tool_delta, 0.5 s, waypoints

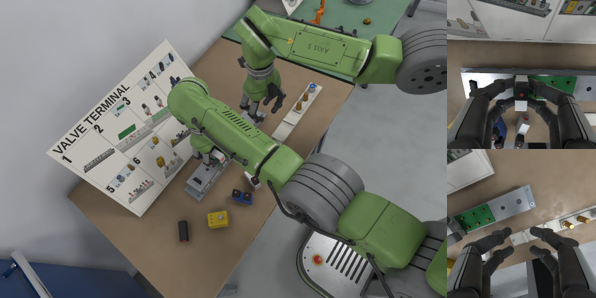R 6 581 435, 0 100 0, 84 0 55, 29, tips 18 -23 146, 18 22 146, -18 22 146, -18 -21 146. L -144 642 343, 0 100 1, 61 -1 80, 13, tips 18 14 145, 18 -15 145, -18 -15 145, -18 14 145. Base. Camera 699, -16 86 48, 98 18 0

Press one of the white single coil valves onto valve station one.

R503498501500499500504t500499500i500502501m500502501r500498500 L500499498501499500487t500474486i500538477m500537478r500463477 B500500500
